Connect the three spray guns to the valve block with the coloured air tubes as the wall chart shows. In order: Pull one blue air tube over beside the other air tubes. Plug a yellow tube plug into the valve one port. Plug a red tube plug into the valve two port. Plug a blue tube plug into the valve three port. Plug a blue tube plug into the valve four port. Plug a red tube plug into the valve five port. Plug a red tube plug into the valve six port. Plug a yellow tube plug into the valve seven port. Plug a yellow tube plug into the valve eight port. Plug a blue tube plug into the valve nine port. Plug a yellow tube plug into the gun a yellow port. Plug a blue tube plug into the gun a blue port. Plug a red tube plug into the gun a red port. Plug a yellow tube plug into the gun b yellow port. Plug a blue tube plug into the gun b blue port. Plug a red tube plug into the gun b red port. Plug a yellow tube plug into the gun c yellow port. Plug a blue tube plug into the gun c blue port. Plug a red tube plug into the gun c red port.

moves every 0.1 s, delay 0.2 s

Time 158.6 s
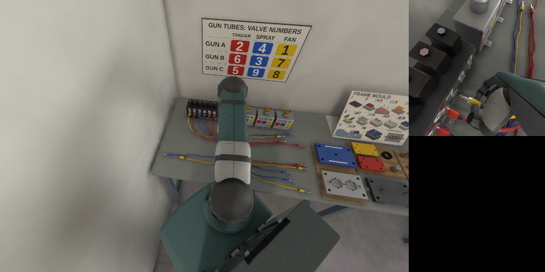C555 R516728437447573543574565482001t518534606i520556608m507545563e517600365 E463555

hold
hold
Rt504518491i502484489
Rt505526483i505477481m500500501
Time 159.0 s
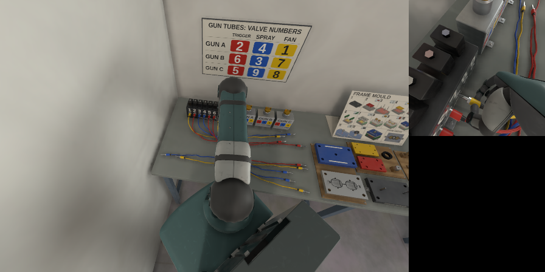C555 R516728437447573543574565482001t519534606i520556608m507545563e517601365 E463555

R500499502t505528481i505475479
R501499504t505529480i506475479
R501500506m500500499
R501500507
R501498510
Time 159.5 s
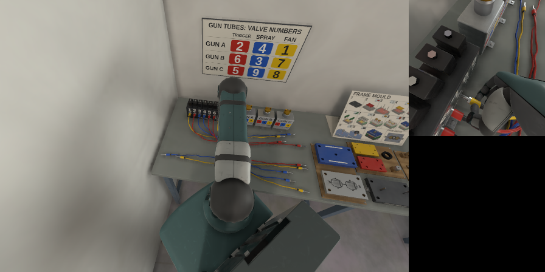C555 R516728438447573543574565482001t518535606i519556608m507545563e517601365 E463555

R501497513
R500497514
R500497514
R500496515t505527480i507473478
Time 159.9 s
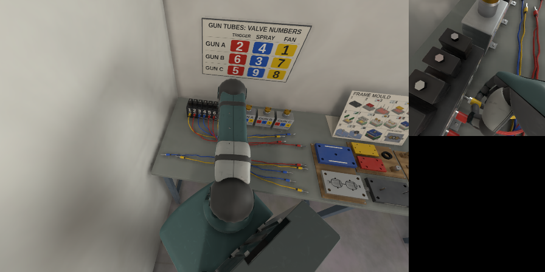C555 R516728441447573543574565482000t517535606i518557608m507545562e517603366 E463555

R501497517
R501497516
R499497510
hold
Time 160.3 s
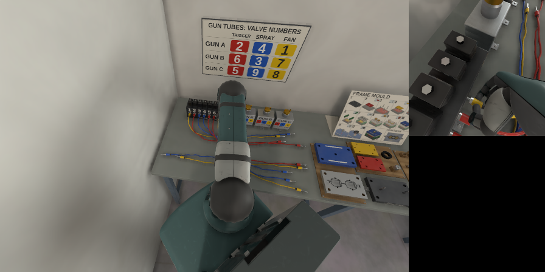C555 R516728444447573543574565481000t515536606i518557609m507545562e517605366 E463555

hold
R499497508
R499497509
R499498507
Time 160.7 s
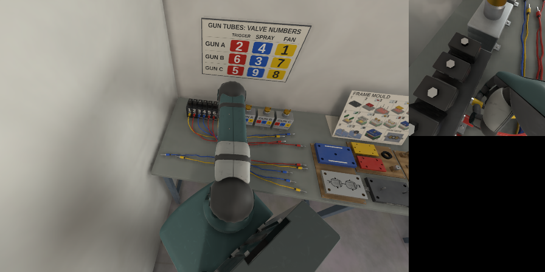C555 R516728444447573543574565481000t515537606i518558609m507545562e516606366 E463555

R500499504
R500500501
R501501499
R501501499
